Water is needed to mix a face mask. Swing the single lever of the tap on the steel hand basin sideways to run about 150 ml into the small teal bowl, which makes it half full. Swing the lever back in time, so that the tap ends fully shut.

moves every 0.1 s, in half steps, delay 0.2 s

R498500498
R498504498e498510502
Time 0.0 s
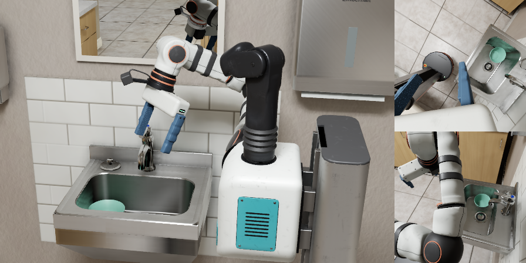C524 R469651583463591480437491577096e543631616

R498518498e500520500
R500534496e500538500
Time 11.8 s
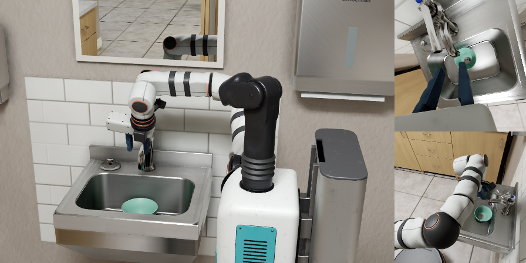C524 R466687640498590543598511483037e533633611

R501496546502498498497
R501500542
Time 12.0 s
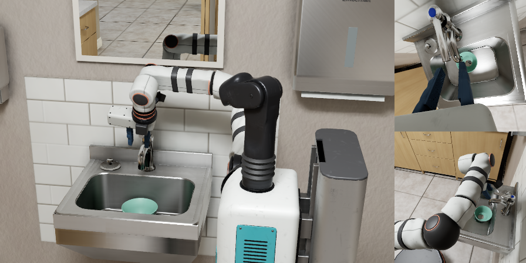C524 R466685645497590543599510487037e533633612

R501500534
R501500518
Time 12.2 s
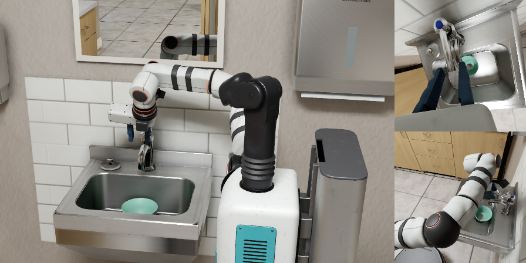C524 R466685651497590543599509488037e532634612

hold
hold
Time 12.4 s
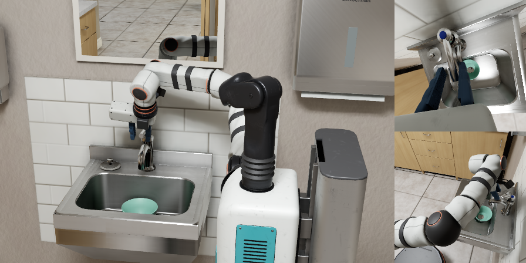C524 R466685655497590544599509488034e531634612

hold
R500498498
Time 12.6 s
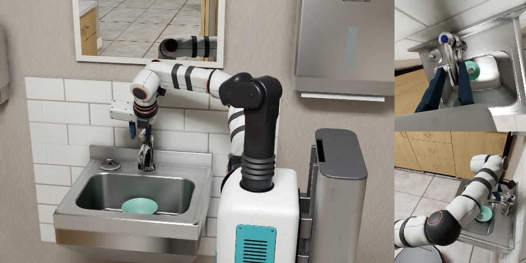C524 R466685656497590544599509487034e531634612

hold
hold
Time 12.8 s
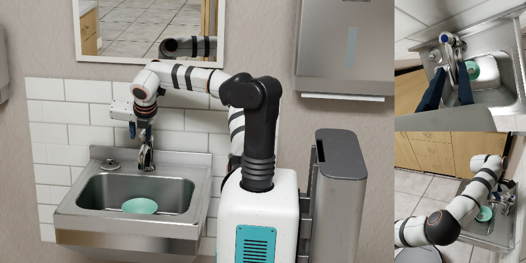C524 R466685656497590544599509488034e531634612

hold
R498498498500500500487
R496498498500500502466
R496500498
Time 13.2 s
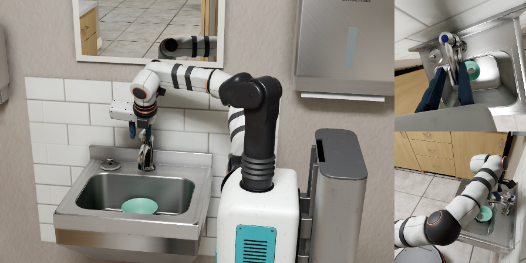C524 R466685656497590544599509488034e531634612

R500500498
hold
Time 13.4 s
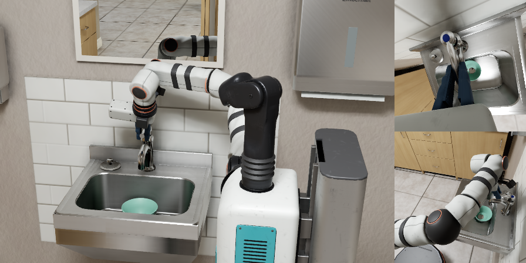C524 R465685656496590544599510488013e531634612

hold
hold
R524498502500464470500
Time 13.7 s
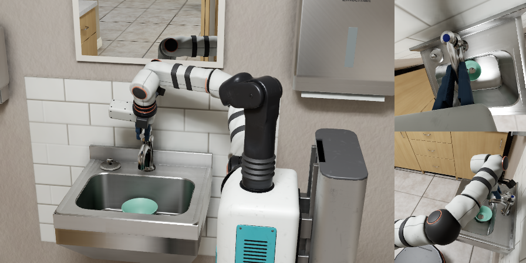C524 R465685656496590544599510488013e531634612

R548496506498424442500
R559496516493410433500
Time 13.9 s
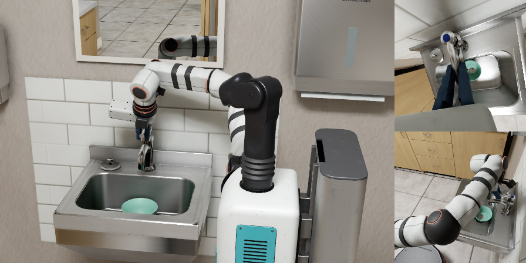C524 R466685656497590544599507492013e531634612

R557498522489416435500
R545498521492442451500
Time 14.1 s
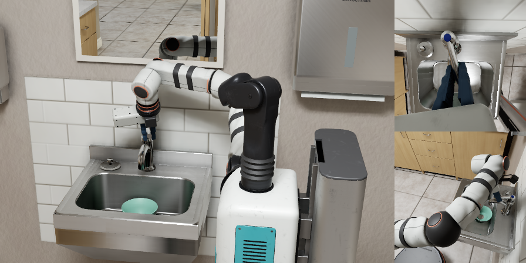C524 R471684657504590543595484526013e532635612

R529500516494468469500
R519500509497488484500
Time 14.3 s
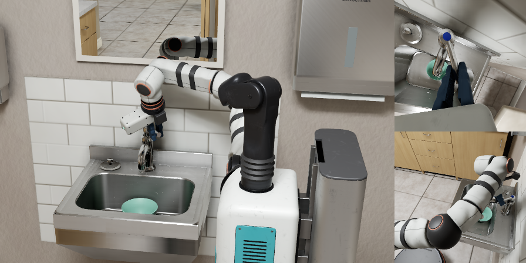C524 R476684659510590542578467554013e533636613

hold
hold
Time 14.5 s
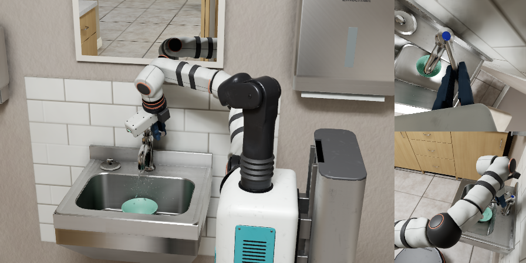C524 R478684660513590541569462562013e532636613

hold
hold
